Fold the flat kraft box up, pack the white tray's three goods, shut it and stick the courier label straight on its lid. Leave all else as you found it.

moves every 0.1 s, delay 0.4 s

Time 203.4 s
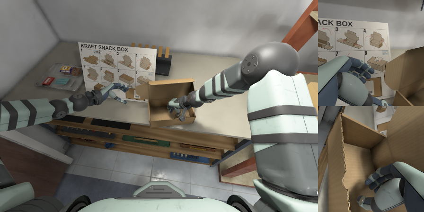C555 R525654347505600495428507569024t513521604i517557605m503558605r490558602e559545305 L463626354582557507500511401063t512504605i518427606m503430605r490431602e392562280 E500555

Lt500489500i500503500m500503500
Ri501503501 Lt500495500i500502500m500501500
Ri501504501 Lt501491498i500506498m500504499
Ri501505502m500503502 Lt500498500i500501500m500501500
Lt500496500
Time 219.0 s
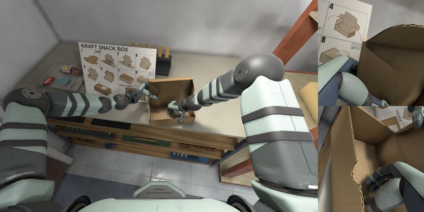C555 R524661349504600497428505569024t513521604i518558605m504557605r490558602e558551307 L499634366590542511512500401042t512505604i517450606m503451606r490450603e417572302 E500555

Li499507497r501503499
Lt500495499i499506497m500502499r500501500
Lt499501499i500505498m500501500
Lt499493498i500510499m500509501
Rm500501501 Lt499494498i500508500m500508501
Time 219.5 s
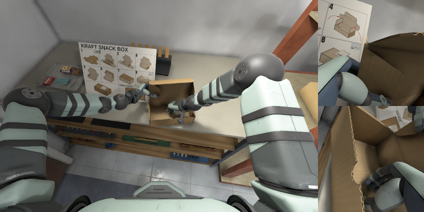C555 R524661349504600497428505569023t513521604i518558605m503557605r490558602e558551307 L499634366590542511512500401023t513491606i518456604m504455604r490456602e417572302 E500555

Lt500494498
Lt501494499i499505498m500504499
Ri501508502
L498500499t500498500i500501500m500501500
Rm500502501 L495500498t500502500i500498501m500499500
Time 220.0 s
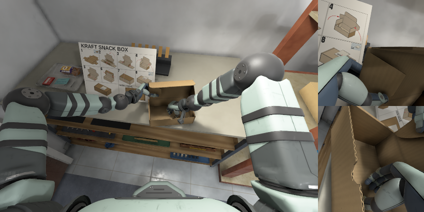C555 R524661349504600497428505569023t513521604i518557605m503557605r490558602e558551307 L499634366590542511512500401011t512485605i518462604m504461605r490457601e417572302 E500555

L492500497t500503500m500498500r500499500
Rm500502500 L491500497t500503500i500498501r500498500
L491500498t500502500i500499500m500499499
Ri501507501 L491500498t500502500i500498501m500498499r500497500e493502496
L488500496t500505500i501491502m500491501r500492500e490502494
